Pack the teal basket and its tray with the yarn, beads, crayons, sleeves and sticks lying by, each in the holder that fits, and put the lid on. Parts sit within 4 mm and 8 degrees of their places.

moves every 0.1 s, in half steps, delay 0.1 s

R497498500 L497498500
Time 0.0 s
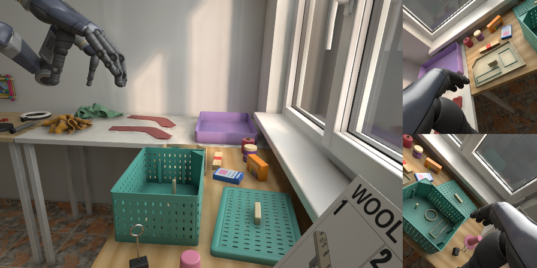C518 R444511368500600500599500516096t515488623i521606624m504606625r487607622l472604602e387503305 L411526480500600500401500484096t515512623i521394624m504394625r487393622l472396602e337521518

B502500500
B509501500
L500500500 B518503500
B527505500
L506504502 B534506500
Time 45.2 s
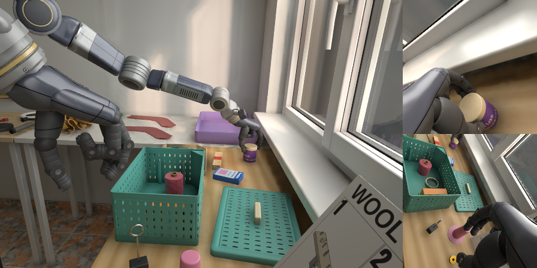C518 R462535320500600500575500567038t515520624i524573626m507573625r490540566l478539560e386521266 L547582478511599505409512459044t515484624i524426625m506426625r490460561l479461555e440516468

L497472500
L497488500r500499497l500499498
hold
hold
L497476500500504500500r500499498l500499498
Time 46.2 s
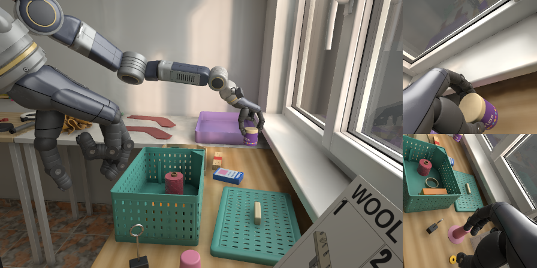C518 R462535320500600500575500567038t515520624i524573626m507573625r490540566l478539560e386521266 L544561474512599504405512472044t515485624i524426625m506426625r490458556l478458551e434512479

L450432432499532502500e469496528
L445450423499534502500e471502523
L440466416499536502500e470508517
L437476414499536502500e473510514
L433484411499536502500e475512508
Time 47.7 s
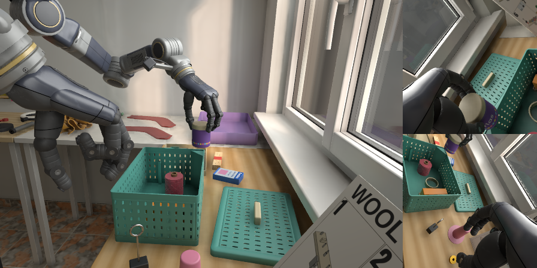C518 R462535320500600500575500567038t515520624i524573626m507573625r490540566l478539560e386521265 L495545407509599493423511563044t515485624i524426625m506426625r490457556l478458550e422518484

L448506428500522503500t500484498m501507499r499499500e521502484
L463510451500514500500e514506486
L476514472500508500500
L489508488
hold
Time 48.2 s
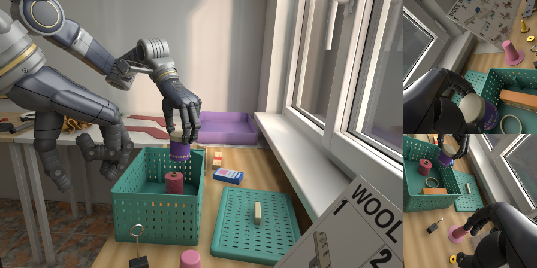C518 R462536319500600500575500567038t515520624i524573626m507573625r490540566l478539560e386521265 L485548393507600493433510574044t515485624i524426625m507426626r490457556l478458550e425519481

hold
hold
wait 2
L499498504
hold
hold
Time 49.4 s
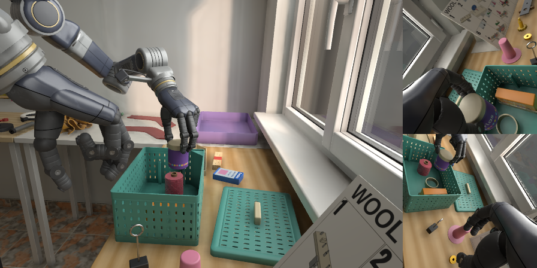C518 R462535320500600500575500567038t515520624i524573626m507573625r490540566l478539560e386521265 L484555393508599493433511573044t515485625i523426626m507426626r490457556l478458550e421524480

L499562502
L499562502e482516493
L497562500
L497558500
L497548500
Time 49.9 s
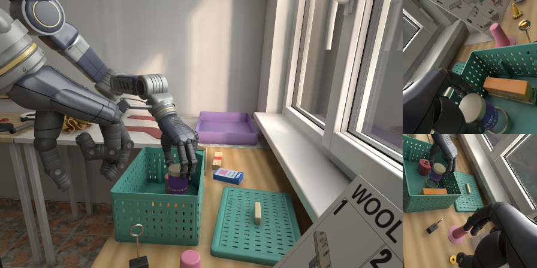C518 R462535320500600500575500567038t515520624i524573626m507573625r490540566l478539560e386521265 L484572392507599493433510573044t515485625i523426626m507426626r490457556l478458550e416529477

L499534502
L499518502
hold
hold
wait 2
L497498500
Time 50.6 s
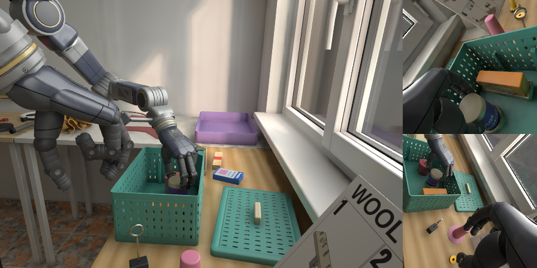C518 R462535320500600500575500567038t515520624i524573626m507573625r490540566l478539560e386521265 L484577393508599493433511573044t515485625i523426626m507426626r490457556l478458550e414531476

L496500502499502502500
L496502502
L499504502
L500504500
L501504498
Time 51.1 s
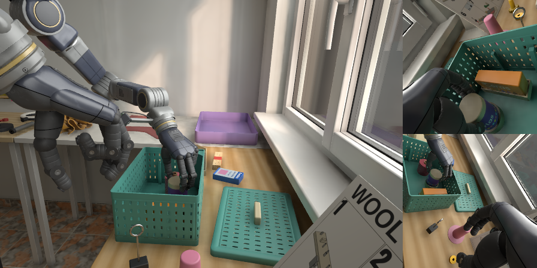C518 R462535320500600500575500567038t515520624i524573626m507573625r490540566l478539560e386521265 L484578393507599492434511574044t515485625i523426626m507426626r490457556l478458550e414530477

L503504500
hold
L500502500
L497506500
L496508502
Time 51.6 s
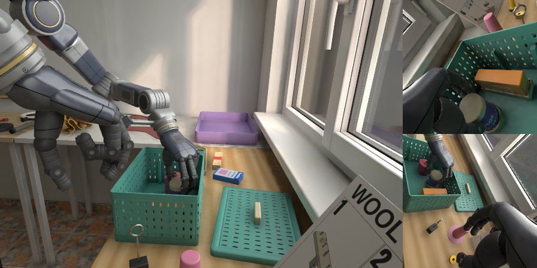C518 R462535320500600500575500567038t515520624i524573626m507573625r490540566l478539560e386521265 L485580392507599492434510574044t515485625i523426626m507426626r490457556l478458550e415531476

L496508502
L497508500
L499510502
L499510502
L499508502
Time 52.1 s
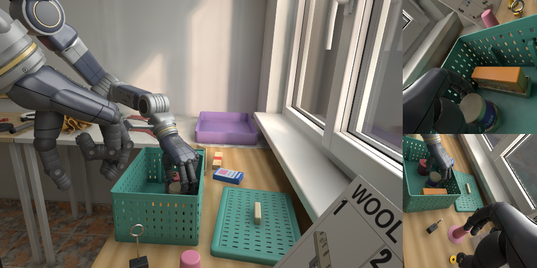C518 R462535320500600500575500567038t515520624i524573626m507573625r490540566l478539560e386521265 L485583393507599492433510574044t515485625i523426626m507426626r490457556l478458550e414532475

L497506500
L497504500
L499502502
L499502502
hold
hold
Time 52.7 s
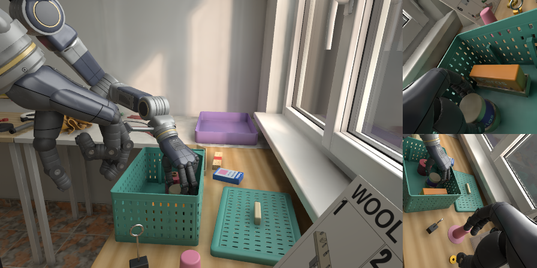C518 R462535320500600500575500567038t515520624i524573626m507573625r490540566l478539560e386521265 L485584393507599492434511574044t515485625i523426626m507426625r490457556l478458550e413532475

Lt501492499i500504499m500503499
Lt500499500i500500501m500500501
Lt500501500i500498500m500498500
Lt500503500i500497500m500497500
L497498500t500504500i500496499m500496499
Lt500507500i500491500m500492500r500501502l500501501
L499492502t500503500i500493500r500502506l501502505
L499486502t499500500r500501504l501501504
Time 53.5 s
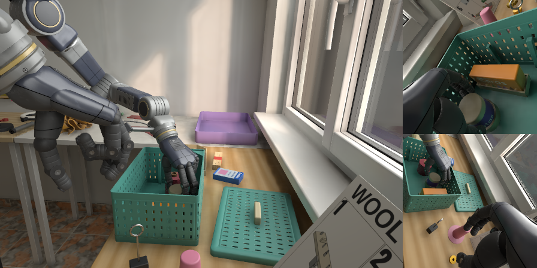C518 R462535320500600500575500567038t515520624i524573626m507573625r490540566l478539560e386521265 L485583393507599492433510574060t515492625i524416626m507417626r490458560l478460553e413532475

L497470500t500498500m499499500r501503504l501502504
L497456500r500502504l500501504
L500442500i500501500r500501505l500501504e518480513
L500434500e523476514
L499432502l501500502e521476512
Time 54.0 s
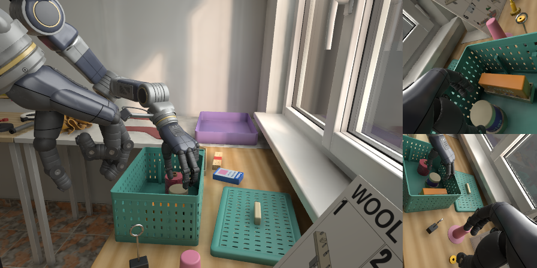C518 R462535320500600500575500567038t515520624i524573626m507573625r490540566l478539560e386521266 L485571393507599492433511574059t515490625i524416626m506416626r490460565l478461559e416528478

L498432506499498502500e518478513
L496440530499492502500e501480521
L494452560502484501500
L495472587502478501500
L495492600503476503500
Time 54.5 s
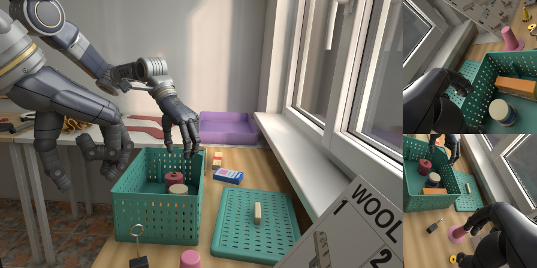C518 R462535320500600500575500567038t515520624i524573626m507573625r490540566l478539560e386521265 L484557407507600493424510564059t515490625i524417626m506416626r490460566l479461560e412524484

L494506604503474503500
L495512603503470503500e434498520
L495516603502468504500e438496516
L495516603502470504500
L495518603502470504500
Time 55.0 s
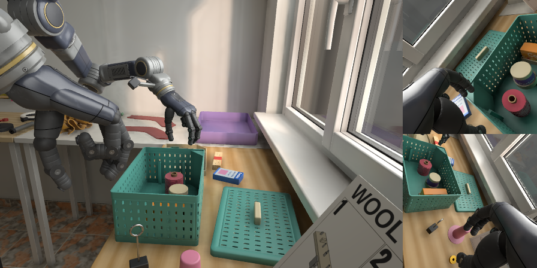C518 R462535320500600500575500567038t515520624i524573626m507573625r490540566l478539560e386521265 L483560433505600496410506544059t515490625i524417626m506416626r490460566l479461560e394524489

L497520601503468505500
L495522600503470505500
L495522600502470504500e462496502
L495526600503472503500e467496502
L496530598503474503500e473498498
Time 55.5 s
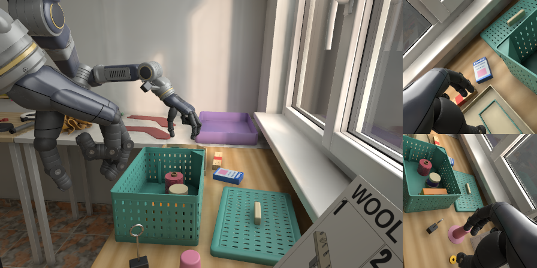C518 R462535320500600500575500567038t515520624i524573626m507573625r490540566l478539560e387521265 L482567460502600499401502517059t515490625i524417626m506416626r490460566l479461560e382524490

L497536586500478503500e481502495
L497542570500482503500e488506493
L498540540502488501500e495512491
L497532516e498512490
L497518503500498500500e499508494
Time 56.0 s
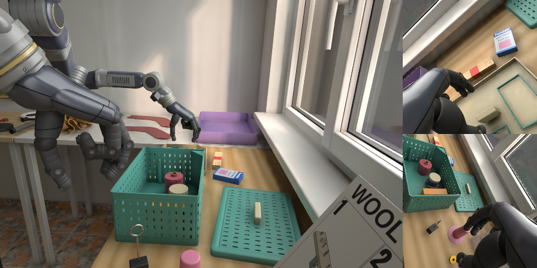C518 R462535320500600500575500567038t515520624i524573626m507573625r490540566l478539560e386521265 L482577476500600500400500503059t515490625i524417626m506416626r490460566l479461560e379526488

Le500502497
hold
hold
L498516499t500496500i500503500m500505500
L498534499t500495500
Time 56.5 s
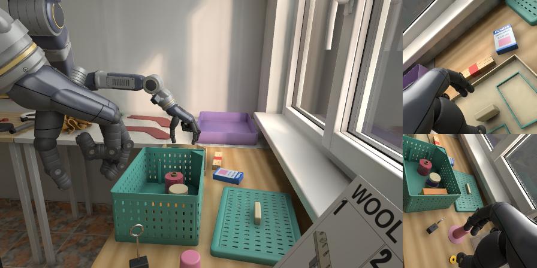C518 R462535320500600500575500567038t515520624i524573626m507573625r490540566l478539560e386521266 L482579476500600500400500502057t515489625i524417626m506417626r490460566l479461560e379526487

L498542499i500504500m500505500
L498542499t500496500i500505500m500506500
L498538499t500496500i500506500m500506500
L497528500t500496500i500506500m500506500
L497514500t500496500i500507500m500506500
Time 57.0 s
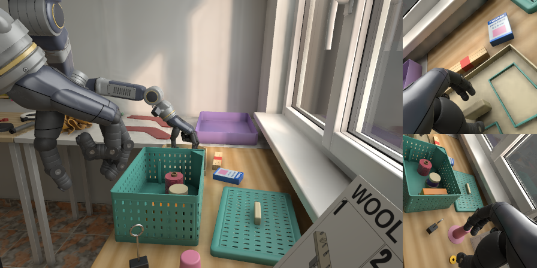C518 R462535320500600500575500567038t515520624i524573626m507573625r490540566l478539560e386521266 L482590476500600499400500502042t515483625i524425626m506427626r490460566l479461560e379530484

L497504500t500496500i500507500m500506500
Lt500495500i500507500m500506500
Lt500495500i500507500m500506500
Lt499495500i500507500m500506500
Lt499495500i500507500m500506500
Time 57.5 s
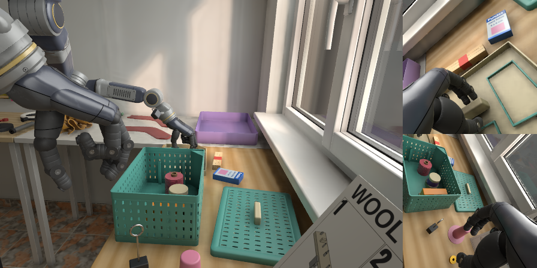C518 R462535320500600500575500567038t515520624i524573626m507573625r490540566l478539560e386521266 L482590476500600500400500502025t515476625i524436626m506436626r490460566l479461560e379530483

Lt500494499i500507499m500506499
Lt500494499i500507499m500506499
Lt500495500i500507500m500506500
Lt500496500i500505500
Lt500499500i500501499m500500499
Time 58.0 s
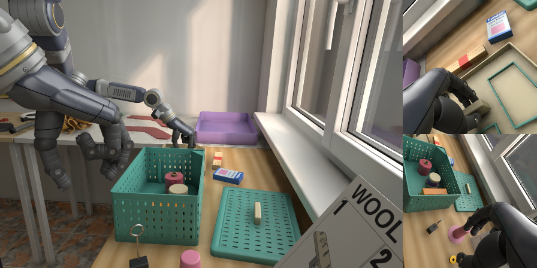C518 R462535320500600500575500567038t515520624i524573626m507573625r490540566l478539560e386521266 L482590476500600500400500502011t515471625i524445626m506444626r490460566l479461560e379530483

Lt501494498i499502498m500501498r500500499l500500499
Lt501490497i499504498m500503498r500500497l500500497
L498498499t501488497i498506498m500505498l501500497
L498490499t501490497r500500497
L498482499t501489497i498507498m500506498r500500497l501499497e501492508
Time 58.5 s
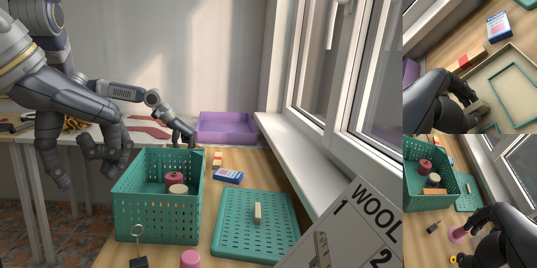C518 R462535320500600500575500567038t515520624i524573626m507573625r490540566l478539560e386521266 L482590475500600500400500502010t515469624i524444626m506444625r490460563l479461557e379530483

L499468502e500488513
L498464499r500500497l500500498e501488511
L498474499r500499497l500500498
hold
L499496502
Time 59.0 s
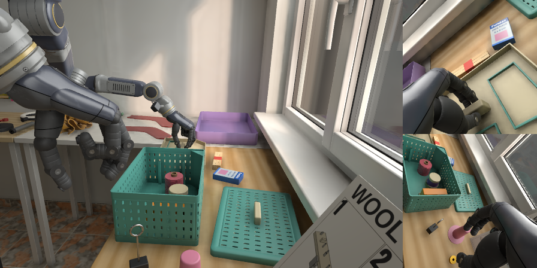C518 R462535320500600500575500567038t515520624i524573626m507573625r490540566l478539560e386521266 L482584475500600500400500502010t515469624i523445626m507444625r490459558l479460553e378528486

Lr500499498l500499498
Ll501501501
L498498499l501501501
hold
Ll501501501
hold
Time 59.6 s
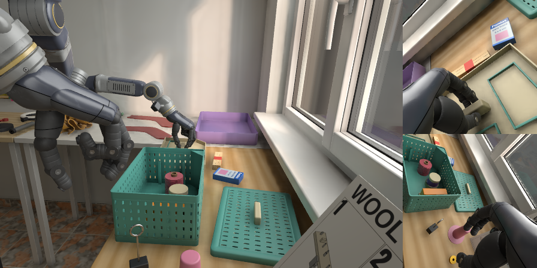C518 R462535320500600500575500567038t515520624i524573626m507573625r490540566l478539560e386521266 L482584476500600500400500502010t515469624i523445626m507444625r490458557l480462554e379528486

hold
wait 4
L498478499
L497454497
L496426492
L497410485
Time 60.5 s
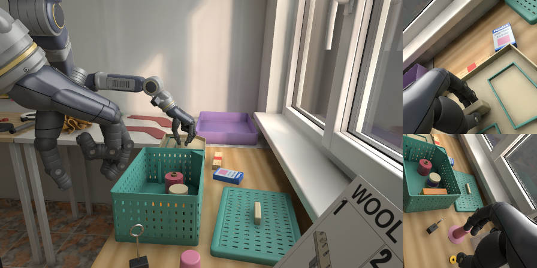C518 R462535320500600500575500567038t515520624i524573626m507573625r490540566l478539560e386521266 L482575475500600500400500502010t515469624i523445626m507444625r490458557l480462554e378525488

L497402472e511472527
L496404461e520470527
L495416444500502500500e526478519
L495430428e533488514
L493448414e543496507
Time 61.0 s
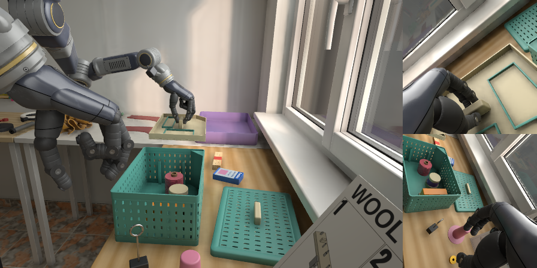C518 R462535320500600500575500567038t515520624i524573626m507573625r490540566l478539560e386521266 L481550460501600500400501503010t515469624i523445626m507444625r490458557l480462554e384519493

L494464404498500499500e552502499
L493480398e557510490
L492494397500502500500e561516483
L492502397e566520477
L492508397498502499500e570520469
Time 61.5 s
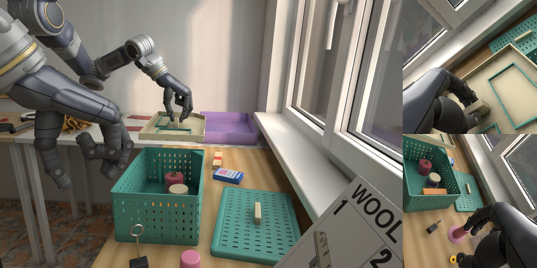C518 R462535320500600500575500567038t515520624i524573626m507573625r490540566l478539560e386521266 L480547435501600499400501504010t515469624i523445626m507444625r490458557l480462554e400522489

L492512397e570520462
L492512397e572520454
L492512397e573518446
L492514400500502497500e570516441
L493516408e560514443
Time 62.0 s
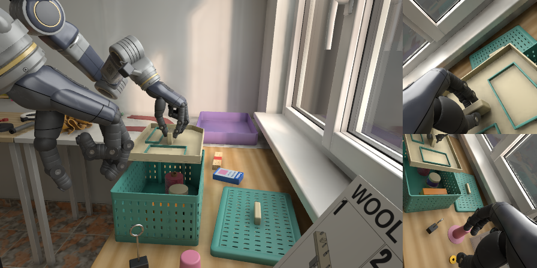C518 R462536320500600500575500567038t515520624i524573626m507573625r490540566l478539560e386521266 L478552404503600499400503505010t515469624i523445626m507445625r490458557l480462554e419527477

L493516421e549512447
L495518446
L497518472
L498510490
hold
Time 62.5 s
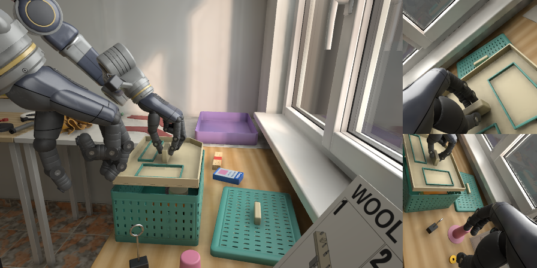C518 R462535319500600500575500567038t515520624i524573626m507573625r490540566l478539560e386521265 L478556394503600499400503505010t515469624i523445626m507444625r490458557l480462554e426530468

hold
hold
L497500500
L497504500
L496506502
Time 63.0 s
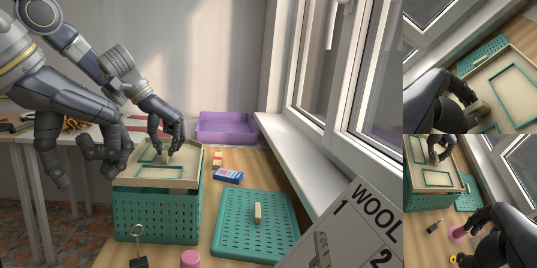C518 R462535319500600500575500567038t515520624i524573626m507573625r490540566l478539560e386521265 L477556394503600499400503505010t515469624i523445626m507444625r490458557l480462554e426530468

L497508503
L499508502
L499508502
L497510500
L497510500
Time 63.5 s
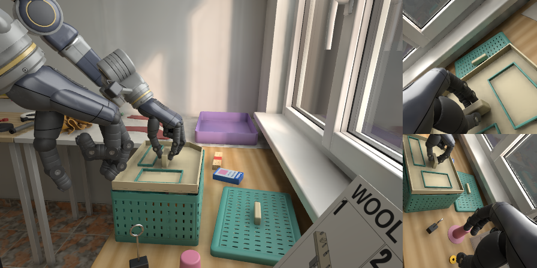C518 R462535320500600500575500567038t515520624i524573626m507573625r490540566l478539560e386521265 L477559394503600499400503505010t515469624i523445626m507445625r490458557l480462554e424531468

L499508502
L499508502
L499510502
L499510502
L497508500
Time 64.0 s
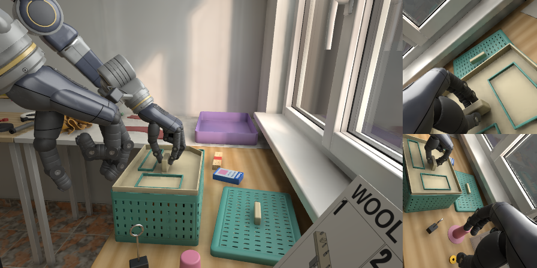C518 R462535320500600500575500567038t515520624i524573626m507573625r490540566l478539560e386521265 L478562394503600499400503505010t515469624i523445626m507445625r490458557l480462554e423532468

L497508500
L499508502
L497510503
L497510503
L497508500
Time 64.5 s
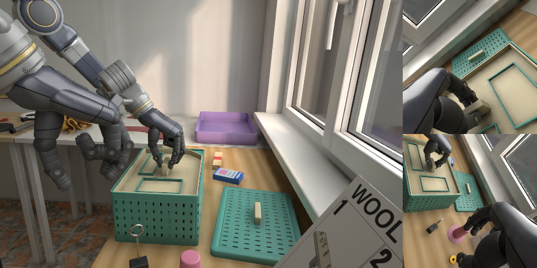C518 R462535320500600500575500567038t515520624i524573626m507573625r490540566l478539560e386521265 L477565394503600499400503505010t515469624i523445626m507445625r490458557l480462554e421533468

L497508500e503496503
L499508502
L499508502
L497510500
L497510500
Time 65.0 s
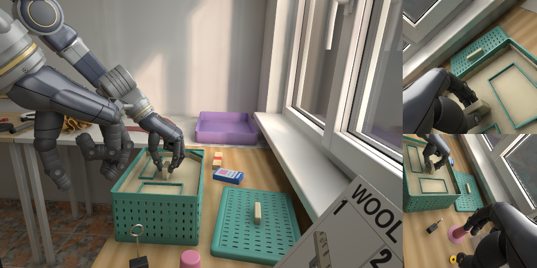C518 R462535320500600500575500567038t515520624i524573626m507573625r490540566l478539560e386521265 L477568394503600499400503505010t515469624i523445626m507444625r490458557l480462554e421533469

L499506502
L499506502
L499506502
hold
L499500502
